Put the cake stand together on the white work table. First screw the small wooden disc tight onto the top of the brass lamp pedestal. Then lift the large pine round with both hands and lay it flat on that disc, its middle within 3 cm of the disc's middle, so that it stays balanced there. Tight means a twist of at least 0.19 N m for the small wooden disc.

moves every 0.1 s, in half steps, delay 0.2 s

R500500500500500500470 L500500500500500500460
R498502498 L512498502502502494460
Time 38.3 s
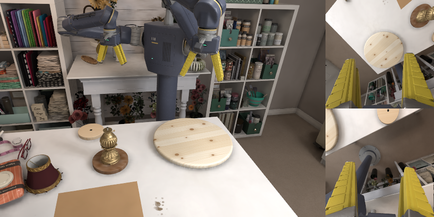C529 R432596551500600500405500530110e360558594 L537575449500600500405500530110e507504529

R496506496500502500500 L532494505506504488460
R490514494500504500500 L564486512513506474500
R486522492500504500500 L599478519523506457500e505516478
R482528491500506500500 L615466528532506445460
R480530489500506500500 L619452536538506439471
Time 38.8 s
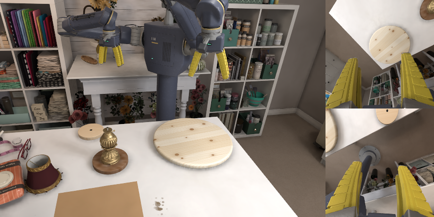C529 R430598550500600500405500532081e360559595 L546573450513599506406510533095e507505527

R478530489500506500500 L605440543544502435500
R478530489500506500500 L582430549548498432500e473554469
R480530487500506500500 L546422553550494432500e459560475
R480530489500506500500 L512414558552492432500e445570484
R478530489498506500500 L476410559552486432500e434584490
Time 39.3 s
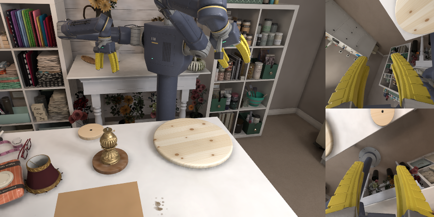C529 R425606547500600501407500537080e358564597 L572559461561570537422543546060e505514520

R478530489498506500500 L444410560552480434500e428594494
R480530489500506500500 L416416559548474438500e428606496
R480530487500506502500 L396426557544468441500e432616498
R480530487500506502500 L382440556536462445500e440630494
R480530489500506500500 L376454552530458451500e450646492
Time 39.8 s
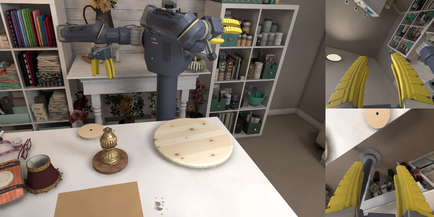C529 R420614544500600500409500542080e356569600 L561536476575508566443558558060e489534518

R480530489500506500500 L369468546523458455500e466660487
R480528489498506500500 L369484542517458461500e485666482
R482526489498506500500 L375496538509458466500e503658478
R484524491500506500500 L385508534503460472500
R486524492500506500500 L389514530499464474500
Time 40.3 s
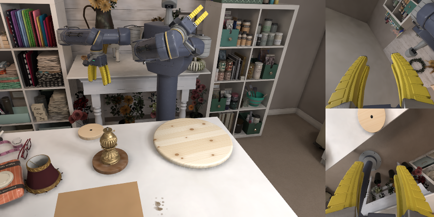C529 R415621541500600500411500546080e355574601 L532527488548471583448566554060e477569517

R484524491500506500500 L389526528497464476500
R482526491 L385534528493462478500
R482526489500504500500 L381546526487460478500
R482528489498506502500 L377558526479460479500e595588455
R480530489498508502500 L375570524473460481500e610572448
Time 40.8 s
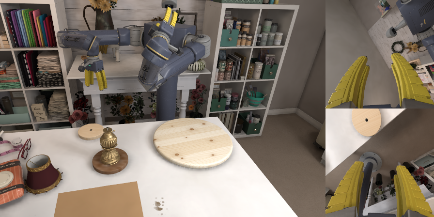C529 R410628538500600501414500551080e354578603 L500532496510466594449579534060e487602510

R478530489500508500500 L381582520469462483500e618550446
R478530489500506500500 L388592516466466485500e616526446
R480530489500506500500 L392600511462470487500e595506457
R480530487500506500500 L398606507458472489500
R480532487500506500500 L404612503454476491500
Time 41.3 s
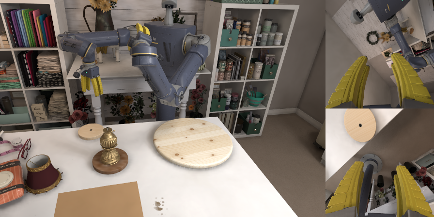C529 R404636536500600500417500556080e353582604 L469552502477492597457590497060e513617498

R480530489498506500500 L414618499448482492500
R480530489498506500500 L422620494444486494500
R478530489500506502500 L428626490442492494500e514476488
R478530489500506502500 L434630486440498494500e502476492
R480530489500506500500 L441632480436504494500e498472492
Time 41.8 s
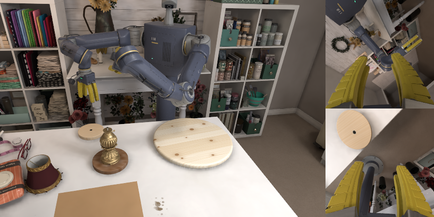C529 R399644532500600500420500560080e353587605 L446581502464534587466582453060e524613492

R480530489500506500500 L449632476434510494500e494468492
R480530489500506500500 L455632469432518494500e486468496
R480530487498506500500 L461632465432524492500e478472501
R480530487498508500500 L469632461430530490500e472474503
R480530489 L475628457430538488500e468478507
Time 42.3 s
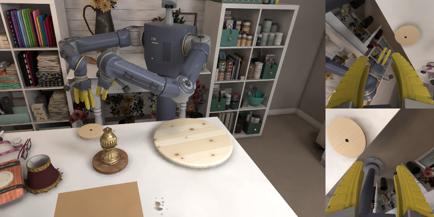C529 R394652529500600501424500565080e354591605 L433616496473577558462547420060e523606490

R478528489500506500500 L481622455434542486500
R478528487 L483616457440542486500
R478528487498504502500e504522500 L489608462450536488500e474496511
R478526487498504502500 L493598474466526491500e482508511
R482520491 L496578488482514495500e490512506
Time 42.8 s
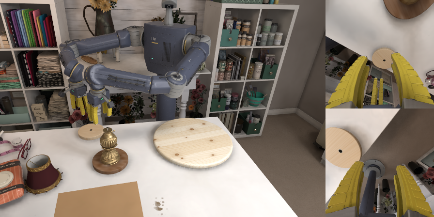C529 R388659526500600501427500568080e354596605 L427648485496599512437507423060e514601492

R486516492500502500500 L498556496492506498500e496512504
R494510496 L500530498
hold
hold
hold
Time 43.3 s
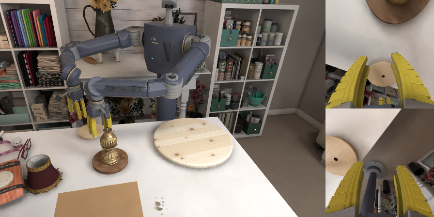C529 R384664524500600500428500570080e355599605 L426664483500600500430500429060e512603494

hold
R498516498 L498518500
R496536498 L494536502
R498550496 L490550506
R504550494 L486550510
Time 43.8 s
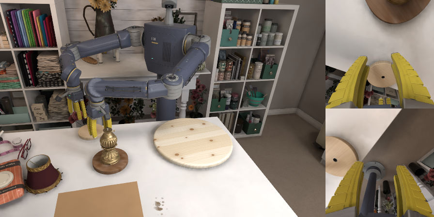C529 R384664524500600500428500570080e355600605 L426664483500600500430500428060e512604494

R510534490 L484536512
R514518486 L484518514
R514504486 L486504512
R512498490 L490498510
R510486490 L492486506
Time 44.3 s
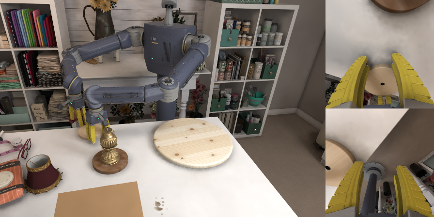C529 R386674522500600500428500570080e357605602 L423674485500600500430500428060e508610498

R512468486 L496468502
R517440479 L502440496
R523420473e505460472 L508420490e509456484
R529410463e511454462 L513410478
R535408455e518452451 L519410469
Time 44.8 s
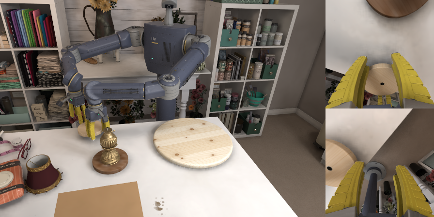C529 R387666519499600500429499570078e358601600 L424666484500600499430500428061e508606496

R540408447 L525410463
R542410445 L527410461
R542410445 L527410459
R542410445 L527410459
R542412445 L527412461
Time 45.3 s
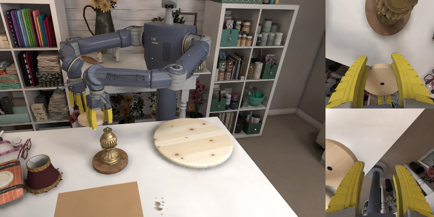C529 R395644508499600501429499570078e362589589 L431644473500600499430499428061e515591490

R544416441 L529416457
R548432434e554460438 L534432449e516456493
R554452426 L538452441
R561476416 L546476433
R565488410 L550490426
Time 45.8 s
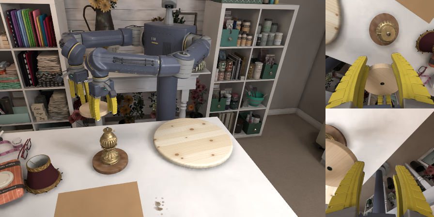C529 R404625494500600501429499570078e372575575 L440625459500600499430500428061e521576487

R567496410 L552498424
R563500412 L548502426
R558508424 L540508439
R548512436 L530512451
R535514457 L517514469
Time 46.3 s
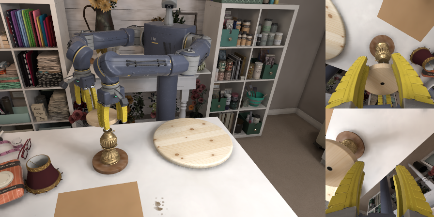C529 R418623473500600501429499570078e394571557 L455623438500600500431500428061e526572486

R523512473 L508510486
R516506486 L498506500
hold
hold
R508498496
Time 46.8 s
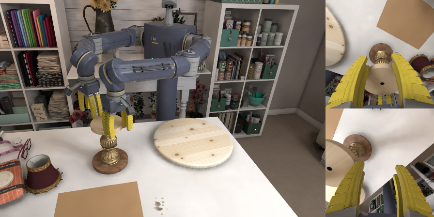C529 R424626466500600501429499570078e407572550 L460626431500600499431500428061e526573486

L490498508
R508500496 L490502508
R508504494 L490504508
R508508494 L490508508
R508512494e504516498 L490512508
R508514496 L490514508
R508514496 L490516510
